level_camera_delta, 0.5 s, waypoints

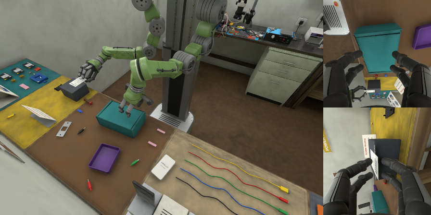R -504 636 834, -48 26 -84, 13 97 23, 19, tips 19 -17 146, 18 17 147, -18 17 146, -18 -18 147. L -139 562 508, -29 95 13, -51 -4 -86, 64, tips 19 40 146, 18 -40 146, -18 -40 146, -18 40 146. Base. Camera 712, 1 74 67, 100 -2 0

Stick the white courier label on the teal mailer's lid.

R500500500500500500487t500506500i500492500m500493500r500507500 L500499501500500500472t500485500i500515500m500515500r500485500 B501501500
